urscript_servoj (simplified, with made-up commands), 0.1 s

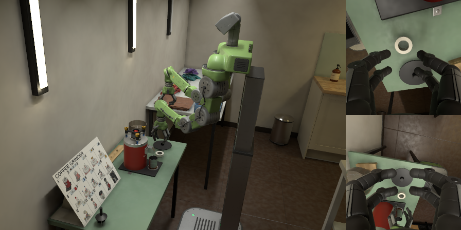R joints 28 -6 67 53 118 150 -102, 471 -406 997, 0 0 -100, -98 -21 0, 20, tips 19 -18 131, 18 18 130, -18 18 130, -18 -18 130. L joints -40 7 32 58 142 118 -13, 430 -110 851, -2 -3 -100, 97 -24 -1, 47, tips 19 32 147, 18 -31 147, -18 -31 147, -18 31 147. Torso joints 794. Base. Camera -53 1595 1811, 21 -89 -40, -96 -26 7
right: servoj([0.4881, -0.1064, 1.1652, 0.9221, 2.0655, 2.6120, -1.7716])
right: rq_move(214)
right: set_thumb([0.019, -0.018, 0.131])
right: set_index([0.018, 0.018, 0.130])
right: set_middle([-0.018, 0.018, 0.130])
right: set_ring([-0.018, -0.018, 0.130])
left: servoj([-0.7037, 0.1202, 0.5594, 1.0051, 2.4786, 2.0636, -0.2281])
left: rq_move(160)
left: set_thumb([0.019, 0.032, 0.147])
left: set_index([0.018, -0.031, 0.147])
left: set_middle([-0.018, -0.031, 0.147])
left: set_ring([-0.018, 0.031, 0.147])
set_torso([0.794])
set_base([0.000, 0.000, 0.0000])

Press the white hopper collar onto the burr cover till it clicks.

left: servoj([-0.7044, 0.1359, 0.5031, 1.0011, 2.5201, 1.9821, -0.1243])
left: rq_move(139)
left: set_thumb([0.019, 0.036, 0.147])
left: set_index([0.018, -0.037, 0.147])
left: set_middle([-0.018, -0.036, 0.146])
left: set_ring([-0.018, 0.036, 0.146])
